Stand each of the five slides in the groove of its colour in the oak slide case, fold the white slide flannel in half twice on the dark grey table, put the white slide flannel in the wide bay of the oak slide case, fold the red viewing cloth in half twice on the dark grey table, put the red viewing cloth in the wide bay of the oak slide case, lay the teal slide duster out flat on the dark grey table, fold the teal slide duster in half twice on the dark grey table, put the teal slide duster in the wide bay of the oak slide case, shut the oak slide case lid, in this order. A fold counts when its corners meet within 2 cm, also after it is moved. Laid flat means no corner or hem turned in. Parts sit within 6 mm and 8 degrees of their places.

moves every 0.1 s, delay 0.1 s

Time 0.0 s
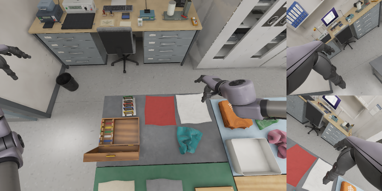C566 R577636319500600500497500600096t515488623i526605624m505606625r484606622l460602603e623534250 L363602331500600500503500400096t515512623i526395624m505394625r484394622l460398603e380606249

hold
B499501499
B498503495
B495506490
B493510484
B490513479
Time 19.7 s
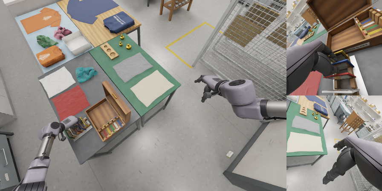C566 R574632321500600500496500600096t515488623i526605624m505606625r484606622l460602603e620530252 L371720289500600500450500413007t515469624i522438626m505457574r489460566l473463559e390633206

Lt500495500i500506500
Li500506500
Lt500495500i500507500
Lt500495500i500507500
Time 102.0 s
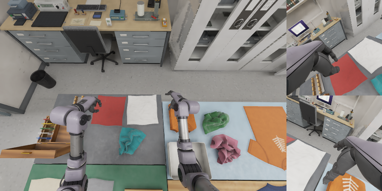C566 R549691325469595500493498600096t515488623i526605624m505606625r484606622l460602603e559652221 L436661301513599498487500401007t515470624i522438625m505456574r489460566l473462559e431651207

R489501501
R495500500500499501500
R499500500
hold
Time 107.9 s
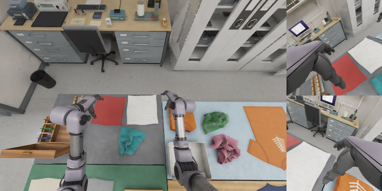C566 R543692325466594497490500599096t515488623i526605624m505606625r489540566l473537560e555651222 L436661301514599498487500401096t515512623i526395624m505394625r489460566l473462559e431651207

R495509501500500499500t500506501i499495501m500494500 L508515508500499499500t500490501i499511501m500507500
R495511502t500508501i499492501m500491500 L511520511500498498500t500488501i499512501m500510500
R493512501500500499500t500510501i499490500m500490500 L511522512t500489500i499511500m500510500
R493514502t500510500i499490500m500490500 L513524513500498499500t500489500i499507500m500510500
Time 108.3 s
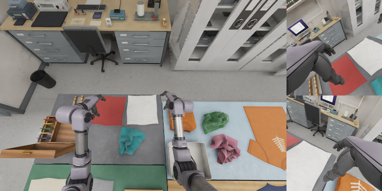C566 R542695326467594497490500599091t515494624i525599626m505600625r489540566l473537560e554651223 L439666304515599498488500401084t515502624i525406625m505401625r489460566l473462559e437652208

R493514502500500499500t500510500i499490500m500489500 L514525513500498499500t500494500i499506500m500510500
R493515502t500503500i500499500m500498500 L515527514500498498500t500496500m500505500
R492516502500500498500t500517500i499492500m500491499r500500498l500500498 L515529514500498498500m500505500
R492518502t500503500i500498500m500498500r500500499l500501500 L516531513500498498500t500494500i500503500m500501500
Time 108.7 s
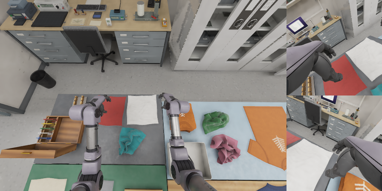C566 R539701326468595496490500599069t515505624i524588626m505589625r489540566l473537560e551651224 L445677310517598498490500400063t515492624i524415625m505413625r489460566l473462559e448653211

R492518502t500501499i500497499m500497500r500500501l500500501 L516532513500497499500t500499500i500501500m500501500
R493518501501500499500t500496500r500500501l500500501 L517532512501497499500m500501500
R493519501501500498500t500499500i500499500m500499500 L518533512501498498500
R493519500500501498500 L517533511500498498500
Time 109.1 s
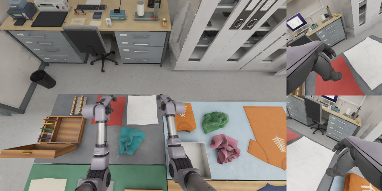C566 R536709327470595497490500599061t515509624i524585625m505585625r489540566l473538560e548650225 L452691316520598499494500400059t515490624i524416625m505414625r489460566l473462559e456652214

R493519500 L517533511500497498500
R494519500500500499500 L518533510500497498500
R496519500500500498500 L518534509500498498500
R496518501 L516532509
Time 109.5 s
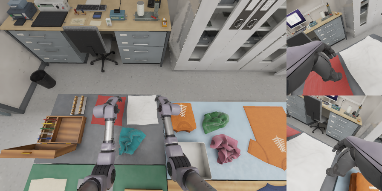C566 R533718327472596497490500600060t515509624i524584625m505585625r489540566l473538560e547649227 L460706321523597499498500400059t515490624i524416625m505415625r489460566l473462559e461651218

R495518500501500499500 L516532507
R496517499501500499500 L516530504
R496516499500500498500 L515529501
R497516500 L513527501
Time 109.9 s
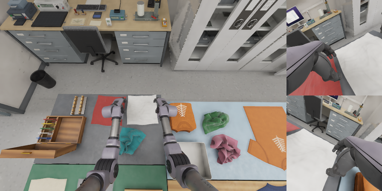C566 R531725327474596498490500600060t515509624i524584625m505585625r489540566l473538560e546648230 L467720324524597499498500400059t515490624i524416625m505415625r489460566l473462559e464649224

R497514500500500499500 L511524501
R498512500 L511522500
R498510500 L509519499
R499507500 L505511500
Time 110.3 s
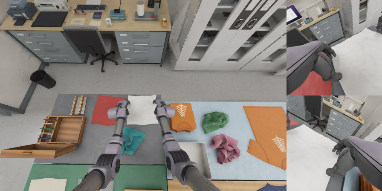C566 R530731327475597498490500600060t515509624i524584625m505585625r489540566l473538560e545647233 L472731324524597499498500400059t515490624i524416625m505415625r489460566l473462559e466648229

R500502500
L500500500
hold
R500501500500500499500 L500501500
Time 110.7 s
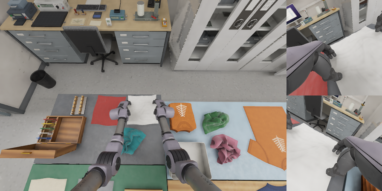C566 R530733327475597498490500600060t515509624i524584625m505585625r489540566l473538560e546647234 L473734324524597500498500400060t515490624i524416625m505415625r489460566l473462559e466647231

R499504500501500499500 L500503501501499501500
R499508501502500498500 L500506502502500502500
R500510500503500498500 L501509500503500502500
R499509500503500498500 L501509500503500502500
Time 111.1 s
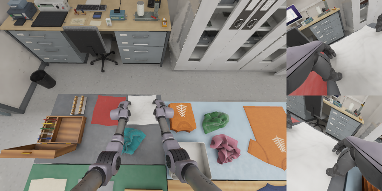C566 R530735327477597499490499600060t515509624i524584625m505585625r489540566l473538560e545647235 L473735324523597501499501400059t515490624i524416625m505415625r489460566l473462559e466647231

R500507499 L501508499
R500505500 L500505500
R500503501 L499503501
R500503500 L499502500
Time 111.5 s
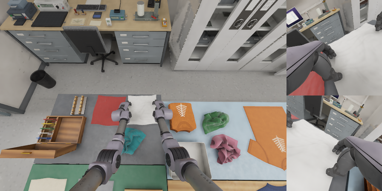C566 R530738327479598502490496599060t515509624i524584625m505585625r489540566l473538560e545646237 L473738325521598504498504400060t515490624i524416625m505415625r489460566l473462559e466646233

hold
L500502499
hold
hold
R500502499498500500500 L500503498498500500500
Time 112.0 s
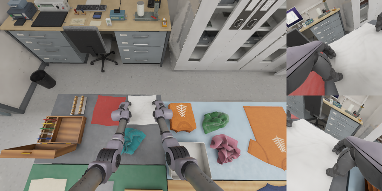C566 R530739327479598501490496599061t515509624i524584625m505584625r489540566l473538560e545646237 L473739325521598503499504400061t516492624i524416625m505415625r489460566l473462559e466646234

R500503499497500500500t499501500 L500504498497500500500
Lt499499500
Rm500502501 Lm500499501
hold
